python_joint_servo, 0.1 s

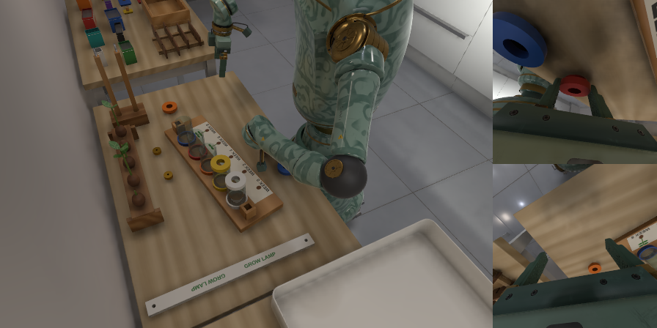R joints 104 42 -105 129 104 -92 112, 402 -143 141, 14 2 -99, -8 100 1, 110. L joints 48 66 -77 128 103 -68 -48, 266 173 24, -26 -50 -82, 89 -46 0, 51. Torso joints 279. Base. Camera 422 918 821, -7 -65 -76, -99 12 -1
right.servo_j([1.814, 0.725, -1.834, 2.255, 1.814, -1.609, 1.959])
right.gripper.move(0.110)
left.servo_j([0.841, 1.159, -1.341, 2.242, 1.802, -1.185, -0.829])
left.gripper.move(0.051)
torso.move(0.279)
base.move(0.000, 0.000, 0.000)

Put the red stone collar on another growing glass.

left.servo_j([0.901, 1.184, -1.309, 2.281, 1.861, -1.215, -0.743])
left.gripper.move(0.041)
